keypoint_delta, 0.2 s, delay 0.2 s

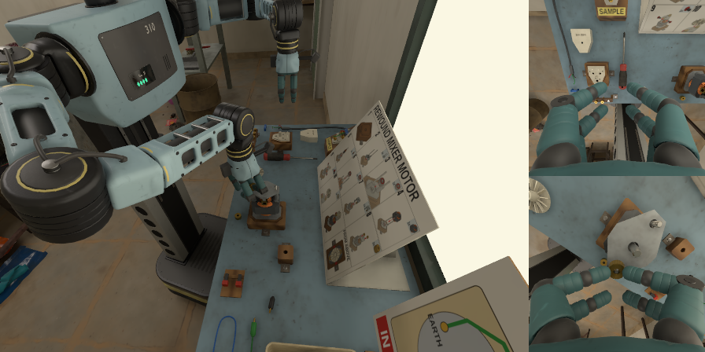R -82 489 439, 1 100 0, 56 0 -83, 12, tips 18 -14 108, 19 14 107, -19 15 109, -19 -15 109. L 48 369 736, 0 100 0, -10 0 -99, 25, tips 19 21 131, 19 -21 131, -19 -21 131, -19 21 131. Base. Camera 619, -5 70 71, 100 7 0

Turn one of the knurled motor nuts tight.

R500504520531501504461501493t500500501i500501503m500500499r500500499 L501500500500501504499501495t500500500i500500501m500500500r500499501 B500500500
